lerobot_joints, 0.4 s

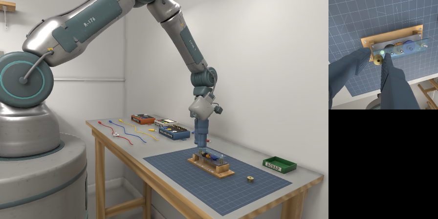R joints 0 42 97 -12 46 -145, 586 -34 75, -9 -15 -98, -43 -89 17, 27. Torso joints 243. Base. Camera 35 -643 344, 52 84 -17, 85 -52 4
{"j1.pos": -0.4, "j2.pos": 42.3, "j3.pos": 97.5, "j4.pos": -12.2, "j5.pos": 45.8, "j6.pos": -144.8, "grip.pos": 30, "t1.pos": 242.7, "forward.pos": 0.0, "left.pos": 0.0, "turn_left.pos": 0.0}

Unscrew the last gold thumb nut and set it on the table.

{"j1.pos": 0.7, "j2.pos": 43.2, "j3.pos": 95.4, "j4.pos": -7.7, "j5.pos": 49.7, "j6.pos": -124.5, "grip.pos": 37, "t1.pos": 242.7, "forward.pos": 0.0, "left.pos": 0.0, "turn_left.pos": 0.0}
